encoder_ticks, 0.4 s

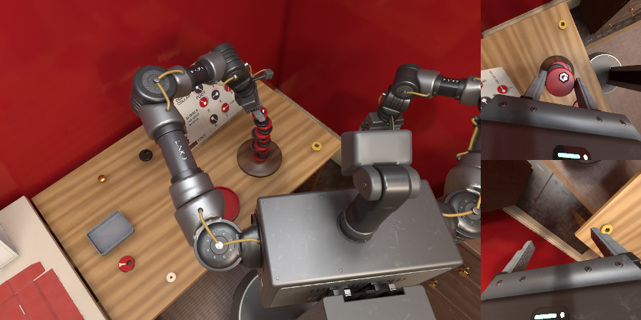R joints 99 44 -113 104 -72 2 150, 505 -329 187, 0 0 -100, 0 100 0, 110. L joints 109 23 -113 91 -49 25 -106, 579 91 304, 0 -41 -91, -100 2 -1, 54. Torso joints 745. Base. Camera -145 237 1210, 51 -5 -86, -11 -99 -1
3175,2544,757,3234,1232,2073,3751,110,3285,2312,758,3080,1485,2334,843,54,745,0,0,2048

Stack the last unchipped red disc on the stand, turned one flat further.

3175,2543,757,3234,1231,2074,3752,110,3259,2310,751,3075,1496,2315,833,45,744,0,0,2048
